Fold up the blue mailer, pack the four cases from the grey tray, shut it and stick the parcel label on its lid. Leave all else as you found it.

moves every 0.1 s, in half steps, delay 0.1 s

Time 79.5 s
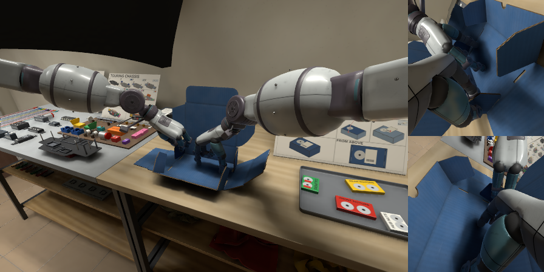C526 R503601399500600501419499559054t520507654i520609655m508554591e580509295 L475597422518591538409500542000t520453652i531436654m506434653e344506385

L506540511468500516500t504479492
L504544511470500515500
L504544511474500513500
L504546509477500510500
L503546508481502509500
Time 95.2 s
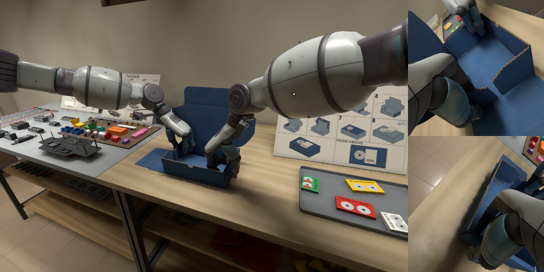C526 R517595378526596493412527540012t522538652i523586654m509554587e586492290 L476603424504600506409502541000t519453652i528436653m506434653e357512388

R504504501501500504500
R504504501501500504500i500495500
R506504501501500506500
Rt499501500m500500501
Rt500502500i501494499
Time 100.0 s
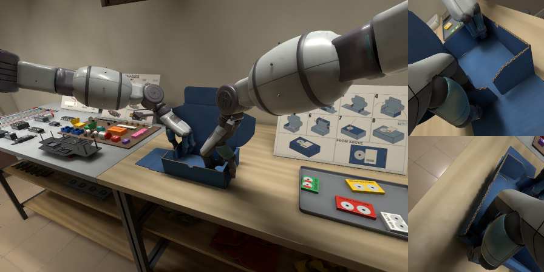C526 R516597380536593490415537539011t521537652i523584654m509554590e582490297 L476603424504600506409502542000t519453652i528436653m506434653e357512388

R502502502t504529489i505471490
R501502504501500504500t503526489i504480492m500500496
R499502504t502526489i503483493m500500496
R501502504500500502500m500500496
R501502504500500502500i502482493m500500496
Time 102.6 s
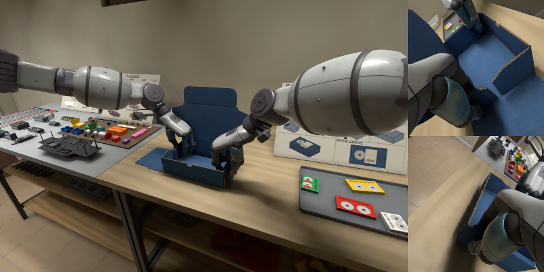C526 R517595379500600503409498541000t522547652i525571653m509557578e591500278 L476603424505600505409502542000t519453652i528436653m506434654e357512388

R500502502510500531500
R500508502505502519500i503484494
R501514504502502510500
R499518504i503485494
R499526504t503525490e497510505 L498530498
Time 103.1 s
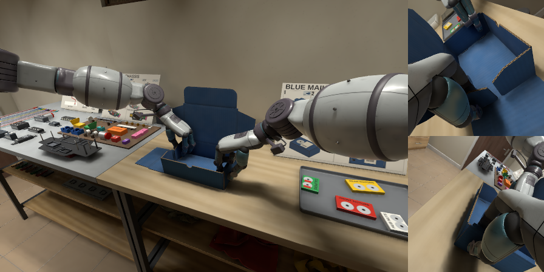C526 R517596378484598509410481540000t523546652i525569653m509557578e592510270 L476603424504600506409501542000t519453652i528436653m506434654e358512388

R499532504
R499538504t502524490i503482492
hold
R501538504
hold
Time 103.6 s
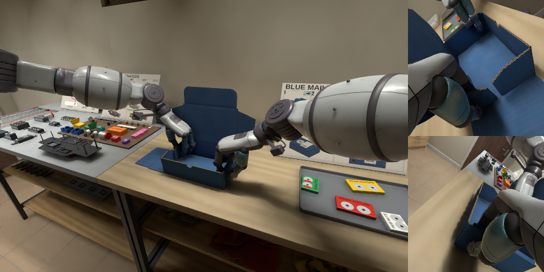C526 R517596379484598510410481540000t523545652i526569653m509558577e592510270 L476603424504600506409501542000t518453652i528436653m506434654e358512388

hold
hold
R501542504t501519493i501489495
R501546504t500515495i500493497
R501552504t500512497i500496499
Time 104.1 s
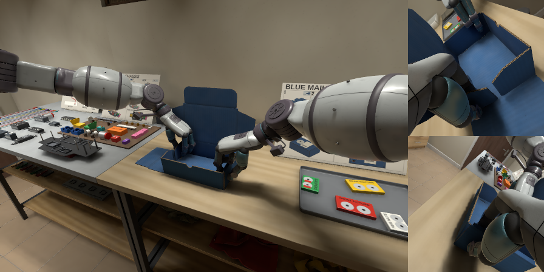C526 R517596379484598510410481540000t523545652i526569652m509558577e592510270 L476603424504600506409501542000t518453652i528436653m506434654e358512388

R501556504t500510498i500498500
Rt499509498i499500500
Rt499509498i499502500
Rt499509498
Rt499508498i499502501
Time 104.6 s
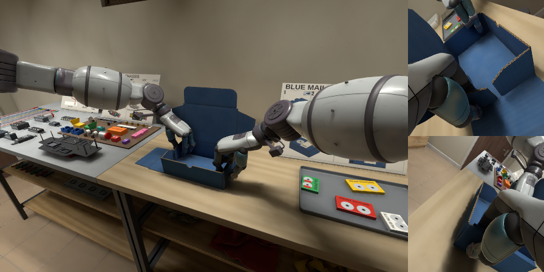C526 R516596379484598511410481540002t523541653i525570653m509557575e591510270 L476603424504600506409501542000t518453652i528436653m506434654e358512388

Ri499502501
hold
Rt499508498i500501500m500499504
R506552501492500503500t499507498i500502500m500499505
R506546501m500499506
R506542501492500503500
R504536501492500501500m500499506
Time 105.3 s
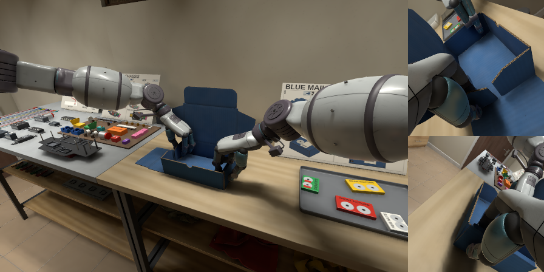C526 R516596379485598511410482540004t523541653i524573654m509556575e592510270 L476603424504600506409501542000t518453652i528436653m506434654e358512388

R504532501m500499506
R504526501492502501500t499504499i499501500m500499505
R504520501t499498500i499504501m500498509
R504516501494500499500t499496500i499505501m499498515
R502512502t499494500i499505501m499499515
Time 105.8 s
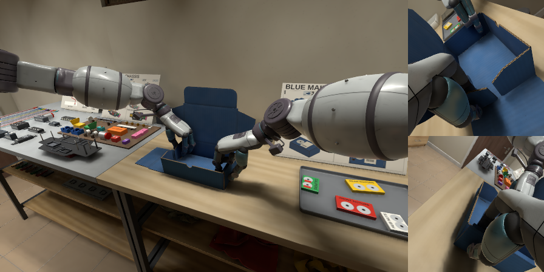C526 R517595379486599509410483541005t522540653i524577654m509554581e592509270 L476603424504600506409501542000t518453652i528436653m506434654e357512388

R500510502494500499500t500494500i500504500m499500513
R498510500t500497500i500502500m500502511e496490513
R498506500493498497500t500496500i499504500m500503510e496488513
R498506502t500497500i499503500m500502508
Rm500502505
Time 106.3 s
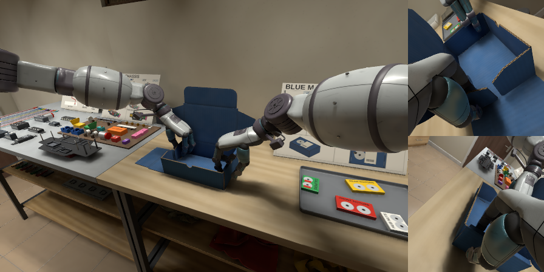C526 R517593379487599508410485541014t521534653i523582655m509554595e592506271 L476603424504600506409501542000t518453652i528436653m506434654e357512388

R498512500
hold
Rm499501502
R498508500496500499500t501497500i500502500
R498494500495502497500m499500501
R496480503495502493500t500497500i499503500
R499474504495500493500t500497500i500503500m500500498
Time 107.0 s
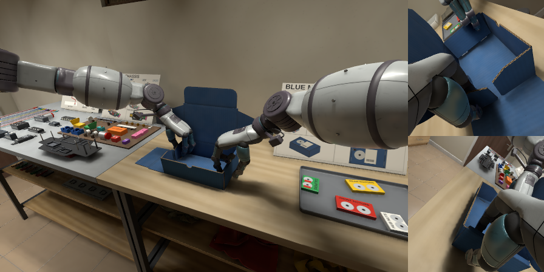C526 R517591379489599506410487542020t522530653i523586655m508555597e592504272 L476603424504600506409501542000t518453652i528436653m506434654e357511388

R501470504495500493500i500503500m501499497e504468511
R502472502495502493500t500496500i499504500e504466509
R501476504495502495500i499503500m500499497
R501488504i499501500m500500498
hold
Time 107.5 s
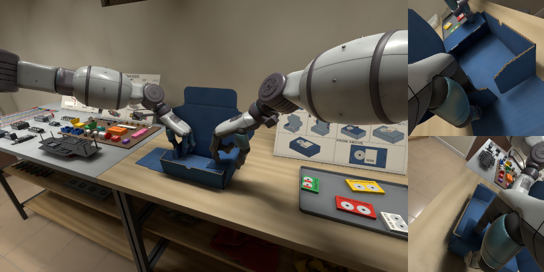C526 R517582379495600503410494543027t521526653i522591655m509554593e593497274 L476603424504600506409501542000t518453652i528436653m506434654e357512388

hold
Ri500499500
R501506506500500500500t500497500i500502499
R503506516500500502500
R504506524503500504500i500503500
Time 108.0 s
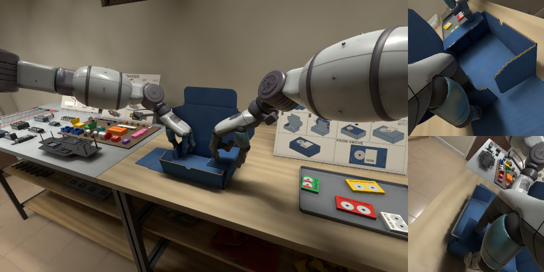C526 R517583379495600503410494543029t521524653i522592654m509555593e593497274 L476603424504600506409501542000t518453652i528436653m506434654e357512388

R505506526503500506500t500497500i499504500
R504508524t500497500
R502518524t500497500i500502500
R501526526498500498500t500499500
R498534521494500489500
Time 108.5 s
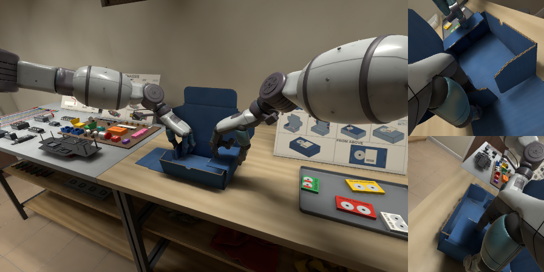C526 R518584385492600504410491543035t521520653i522596654m509555593e591500276 L476603424504600506409501542000t518453652i528436653m506434654e357512388

R497538517490500479500t500501500i499500500e482476550
R496538511488500470500t501505500i500495500m500500499
R501546504487500464500t501512499i501489500m500500496
R506554501485500460500t501520497i502480498
R512564498484500458500t501519496i502479497m500500496
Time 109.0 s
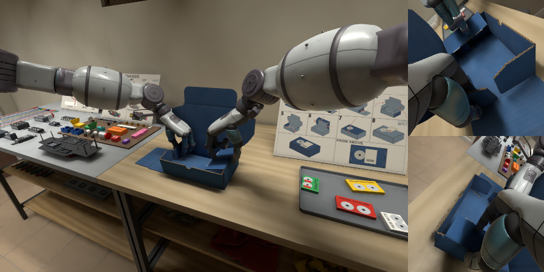C526 R515586388512599498410512542027t522526653i522594653m509555590e586492290 L475603424504600506409501542000t518453652i528436653m506434654e358512388

R517574495485500460500t502526493i504473495m500500496
R525582493485502464500t502530492i504472495m500500496e468486559
R508508509498500502500t502527494i503478498m500500496e502502498 L506508509498500500500
Rt502521496i502484500m500500496
Rt503517497i501495500
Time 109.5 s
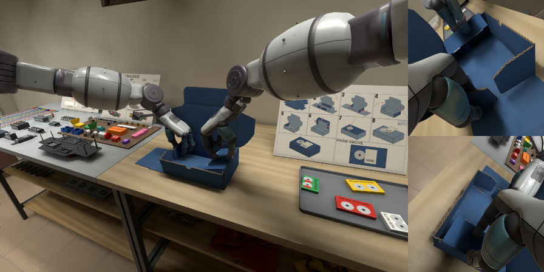C526 R514585388517598496411517542010t521533651i525573650m509555584e584489294 L475603424505600505409503541000t518453652i528436653m506434654e358512388

Rt501513497i500499500
Rt500513497i500497500
Rt500513497m500501499
Rt499509498i499502501m500501498
Rt499503499i499508502m500501497
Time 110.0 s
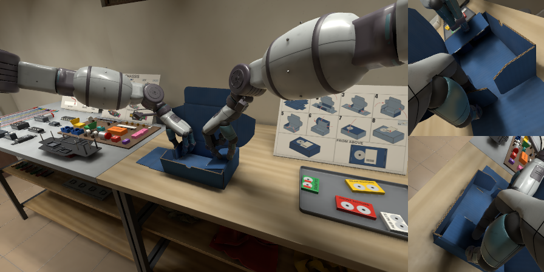C526 R514584389520598496411520542007t524536652i525571651m509555581e584489294 L476603425505600506409503542000t518452652i528436654m506434654e358512388

Rt498499500i498512503
Rm500500499 L502512500
R502512498496502499500t498498501m500499503 L502520500
R505506495494504499500t498497502i499507503m500498514 L502528498
R505504495494504499500t499499501i499505502 L502536498
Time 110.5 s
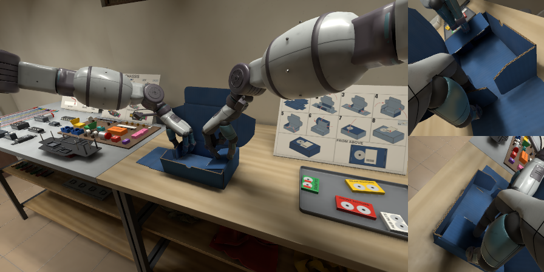C526 R515584389520598494412521543013t522534652i523581654m509554584e584488294 L476603425506600506409503541000t518452652i528436653m506434654e358512387

R508504497494504499500t500503500i500500501m500500505 L500542500
R508506499496502501500t500502500i500499500m500501502 L500542500
R508508501499500504500t500498500i500502500
R508508501501500506500t499493500i499506500m500500503
R508508501t499496500i499503500
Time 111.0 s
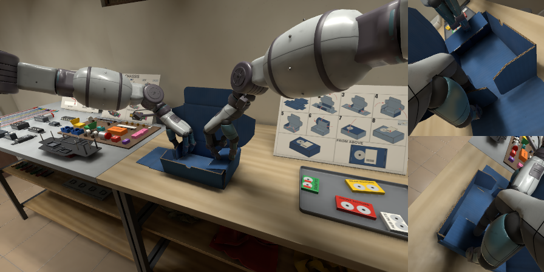C526 R516584387518598492412519544016t522532653i523584654m509554592e585488293 L476603425506600506409503541000t518452652i528436653m506434654e358513387

R509506503501500504500t500495500i499506500
R509506503501498506500
R511508502503498506500t500494500i499509500
R509506503503500504500t500497501i499506501
R509506503501500504500t500495501i499508501
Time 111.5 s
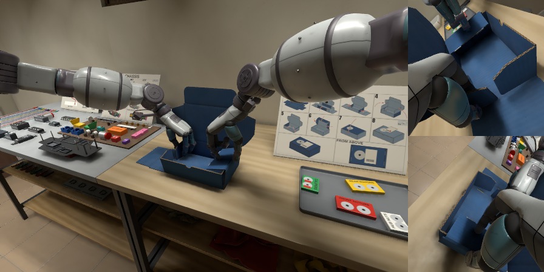C526 R517584386514599494411515543026t521526653i522591654m509554593e586490290 L476603425506600506409503541000t518452652i528436653m506434654e358513387

R509506505501500506500t500497500
R509506505501500506500t500495500i499508500
R509506503501500504500t500499500i499503500
R509506503501500504500t500496500i500505500
R509506503501500504500t500494500i500506500
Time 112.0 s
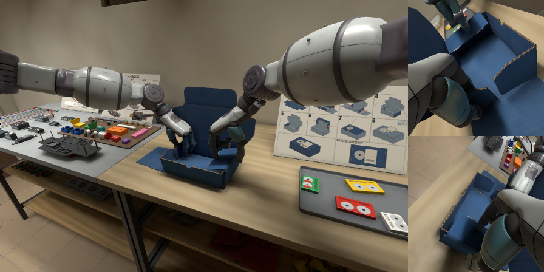C526 R518584386510599496411511544035t521521654i521600655m509554593e588492287 L476603425506600506409503541000t518452652i528436653m506434654e358513387

Ri500506499
R505506505503500504500i500503499
R503514506507500515500t501498500i501502499
R505524505510500523500i501500500e509540468
R505530503510500525500t500499500i501499500e508546466
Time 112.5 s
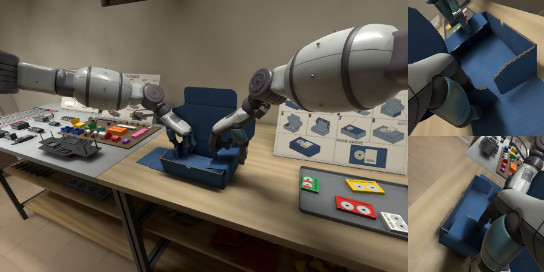C526 R519586386500600501410500544044t522515654i521605654m509554593e589497281 L476603425506600506409503541000t518452652i528436653m506434654e358513387

R503526506510500521500t499501500i500497501e505542473
R499524506503500508500t500501500e499522492
R497520509497500496500t500508499i500491500m500500498e494498513
R494516511494500491500t501519498i502481499m500499496e492486524
R495520509494500489500t502530494i504470495
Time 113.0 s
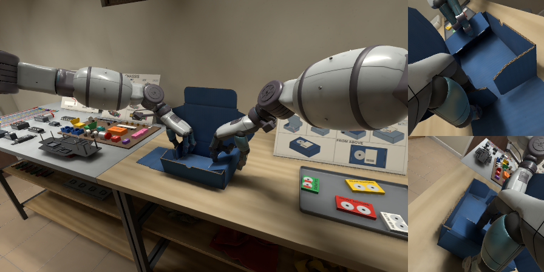C526 R517590386494600504410493544032t522523653i521598654m509554591e589501280 L476603425506600506409503541000t518452652i528436653m506434654e358513387

Rt500495500i500499500m500500499
Rt499486502i498511501m500501503
Rt499483502i498514502
Rt500494501i499508501
Rt500499500
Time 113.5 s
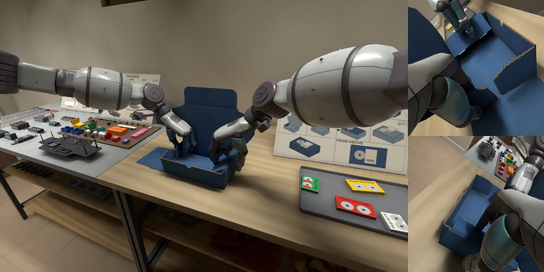C526 R517591386498600502410497544040t521517654i521600655m509554593e589500282 L476603425506600506409503541000t518452652i528436653m506434654e358513387

Rt500502500
R499506508498500500500i500500499
Ri500499499
Ri500498500
Ri500498500
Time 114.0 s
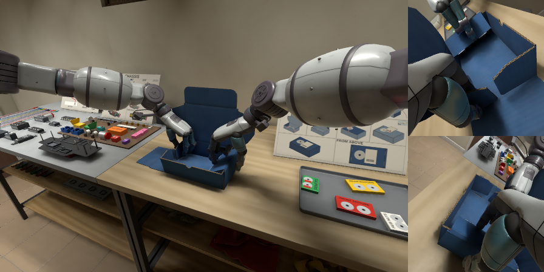C526 R517591387498600502410497544038t522519654i521601654m509554593e588500283 L476603425506600506409503541000t518452652i528436653m506434654e358513387

Ri500497500
Ri501500500
R501506506496500491500t500502500i501498500
R501508506490498477500t500506499i501494500m500500498
R501512508486498468500m500500497
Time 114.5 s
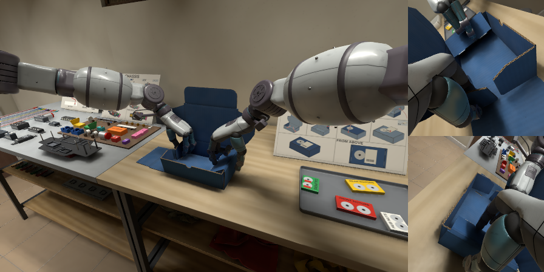C526 R517591387505600499410505543035t522521653i521599655m509554592e587497286 L476603425506600506409503541000t518452652i528436653m506434654e358513387

R503518508485498464500t500505500i500493500m500500497
R505522505488500466500t500503500m500500497e472458558
R509530503491500471500e473468552
R511534502491500475500i501493500e475482541
R514542500490500479500t500502500i501493500m500500499e478496536
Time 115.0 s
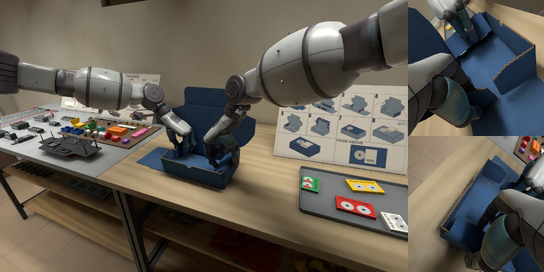C526 R516592387528596493413528541029t522526653i521597654m509554588e582488297 L476603425506600506409503541000t518452652i528436653m506434654e359513387

R518542499491500485500t500505499i501491500
R522542496t500508499i501491500m500500499
Rt500509499i501491500
R525540493t500510499i501490500m500500499
R525540493495502493500t500511498i501489500m500500499
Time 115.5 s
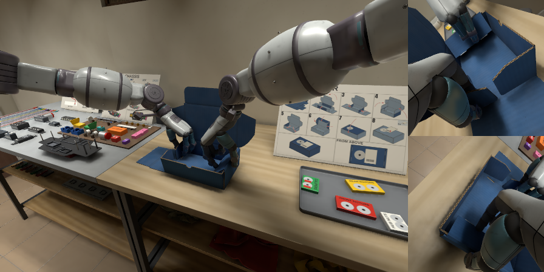C526 R515592388532594492414532541029t522525653i522594653m509554587e580487301 L476603425506600506409503541000t518452652i528436653m506434654e359513387

Rt501512498i502487500m500500499
R525540493493500493500
R525542493493500493500t501513498i502485499m500500499
R525542493493502493500t501514498i502484499
R527542493493502493500
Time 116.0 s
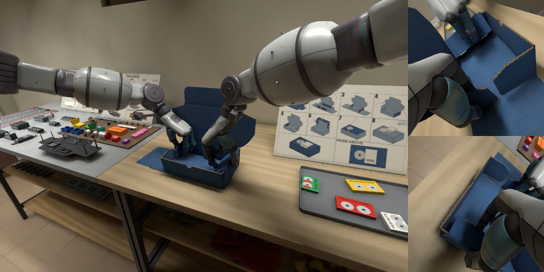C526 R515592388530595493414530541028t522526653i522595653m509554586e581488299 L476603425506600506409503541000t518452652i528436653m506434654e359513387

Rt501516497i502482498m500500498
R527542493495500493500t501516497i502480498
Rt502517497i503479498
R527542491493500493500t502518496i503478497m500500499
R527542491493502495500
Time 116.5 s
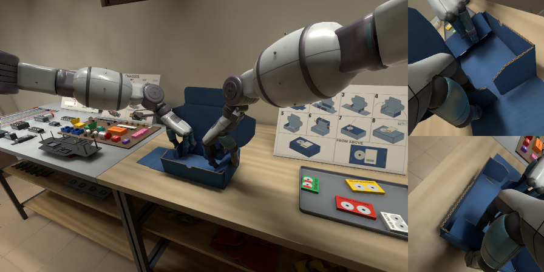C526 R516592387529596494413529541027t522528653i521595654m509554584e581488298 L476603425506600506409503541000t518452652i528436653m506434654e359513387

R527542491493502495500t501519496i503476497
R529540491496502499500t501520495i503475496m500501499
R529538491496500503500
R529534491497500505500t502520495i504472495m500500499
R529532491499502506500
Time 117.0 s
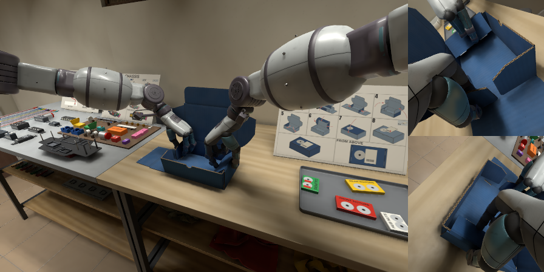C526 R517592387521598495412521542024t521533652i521598654m509555582e584491293 L477603424506600506409503541000t518452652i528436653m506434654e359513387

R527530493499502506500
R525526493499502506500t502511498i504474497m500500499
R523526494498500502500t501509498i503474497
hold
Rt501502500i502478498m500500502
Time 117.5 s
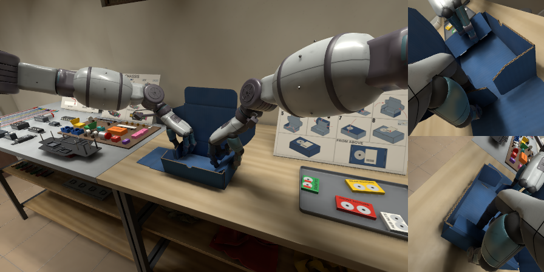C526 R518593386514599498410513542021t521536651i521601654m509555581e586494289 L477603424506600506409503541000t518452652i528436653m506434654e358513387

Rt501497501i502483499m500500503
Rt501494502i502487500m500500504
R518526497495502497500m500499504
hold
Rt500498500m500500502
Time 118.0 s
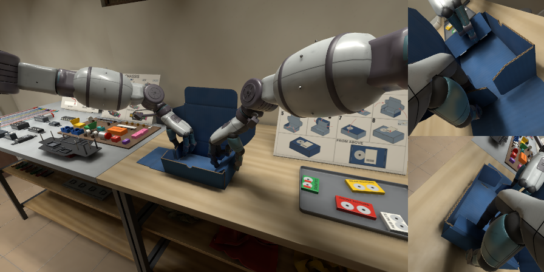C526 R519593386514599498410513543027t522531653i521602655m509554586e587494288 L477603424506600506409503541000t518452652i528436653m506434654e359513387

hold
Rm500500501
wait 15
R512522500 L496538501t504483494i501510496m500506497
R509518503497500496500 L496536501t501496499i500502499m500501499
R505514503498500498500 L496532501t500501500i500499500m500499500
R505510503498500498500i501487499 L496528501
